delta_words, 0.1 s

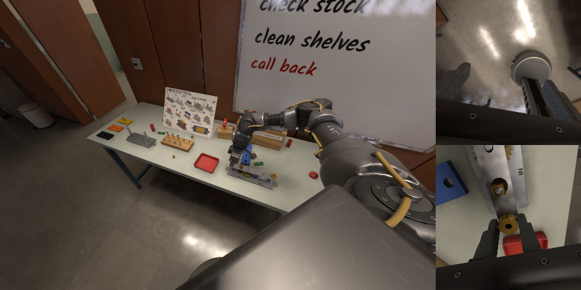R 87 664 505, -14 99 6, -36 0 -93, 29. L -574 273 87, 0 100 0, 88 0 47, 110. Base. Head -28 46. Camera 746, 0 72 70, 100 0 0

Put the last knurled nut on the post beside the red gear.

R down 1 tipaway 0 open 11 L right 0 B500500500
